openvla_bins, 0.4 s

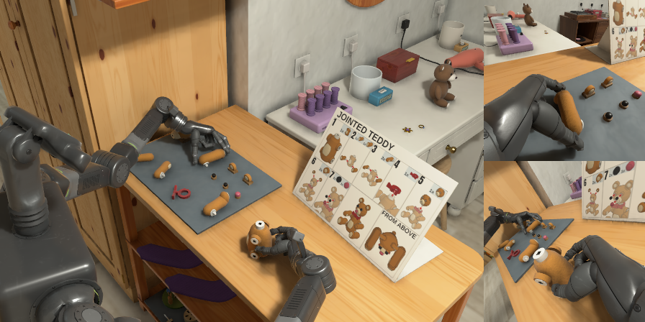R 62 213 1341, -81 10 58, 45 -54 71, 30, tips 15 15 124, 15 75 125, 6 45 63, -10 43 56, -22 42 51. L -100 -20 1668, 34 94 0, -90 33 -29, 96, tips 15 13 123, 23 -102 126, 7 -106 126, -10 -40 66, -22 -39 59. Base. Camera 1028, -1 -80 -61

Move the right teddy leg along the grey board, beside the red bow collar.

128 128 128 128 128 128 40 128 128 128 128 128 128 128 128 128 128 128 128 128 128 128 128 129 129 128 128 128 255 128 128 128 128 127 127 128 128 128 128 128 128 128 128 128 128 128 128
